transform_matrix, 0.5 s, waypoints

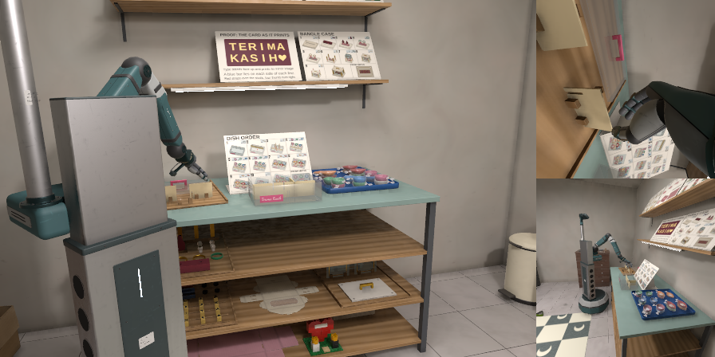R 301 -602 103, -26 -62 -74, 88 -47 9, 25, tips 16 26 124, 21 67 126, 4 67 125. Base. Camera -1044 474 466, 65 -73 -22, -75 -66 -3
matrix: 0.402 0.877 -0.262 0.301 0.627 -0.472 -0.620 -0.602 -0.668 0.085 -0.740 0.103; gripper: 0.025; thumb: 0.016 0.026 0.124; index: 0.021 0.067 0.126; middle: 0.004 0.067 0.125
base: 0.000 0.000 0.000

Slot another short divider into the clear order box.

matrix: 0.389 0.884 -0.260 0.301 0.629 -0.461 -0.626 -0.593 -0.672 0.080 -0.736 0.069; middle: 0.004 0.067 0.126
